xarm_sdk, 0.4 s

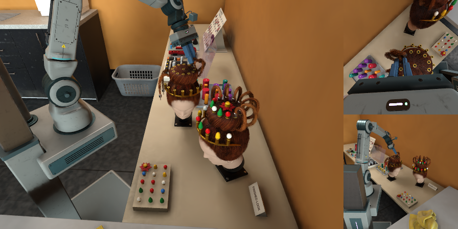R 501 -261 301, -1 -50 -87, -100 2 0, 11. Base. Camera -176 -779 674, 57 55 -61, 68 -74 -2
arm.set_servo_cartesian([500.6, -260.8, 301.0, -180.0, -29.9, -91.3])
arm.set_gripper_position(85)
base.move(0.0, 0.0, 0.0)

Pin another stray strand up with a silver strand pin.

arm.set_servo_cartesian([500.4, -260.2, 281.0, -179.9, -29.9, -91.3])
arm.set_gripper_position(1)
base.move(0.1, 0.0, 0.0)
